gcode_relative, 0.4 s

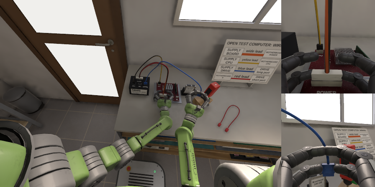R 510 -296 1067, 88 -39 26, -41 -91 -1, 0, tips 19 -9 129, 18 0 130, -18 17 130, -18 -18 130. L 615 -116 907, 99 -1 -13, -1 -100 0, 31, tips 18 23 131, 18 -23 131, -18 -33 132, -18 30 131. Base. Camera 101 7 1589, 58 5 -81, 9 -100 0

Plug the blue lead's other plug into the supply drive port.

T1 G91 G1 X-0.9 Y0.4 Z0.6 A0.0 B0.0 C0.0 S0.1
T2 G91 G1 X-0.6 Y0.2 Z-5.2 A-0.1 B-0.2 C0.0 S30.9
